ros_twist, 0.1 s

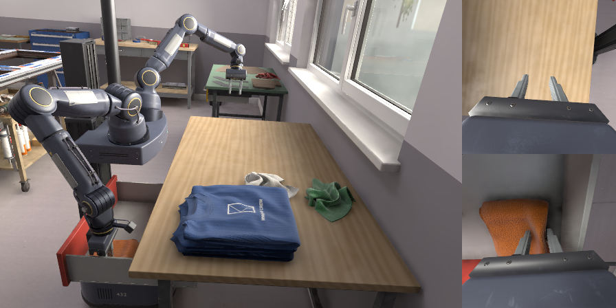R 97 -576 691, 0 7 -100, -2 -100 -7, 32. L 494 375 1016, -1 -42 -91, -100 2 0, 44. Base. Camera 425 -1348 1421, 4 91 -41, 100 -1 7

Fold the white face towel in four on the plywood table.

right_twist: {linear: {x: -0.002, y: -0.010, z: 0.053}, angular: {x: -0.08, y: -0.01, z: 0.00}}
right_gripper: {position: 0.032}
left_twist: {linear: {x: 0.000, y: 0.000, z: 0.000}, angular: {x: 0.00, y: 0.00, z: 0.00}}
left_gripper: {position: 0.044}
cmd_vel: {linear: {x: 0.000, y: 0.000}, angular: {z: 0.00}}
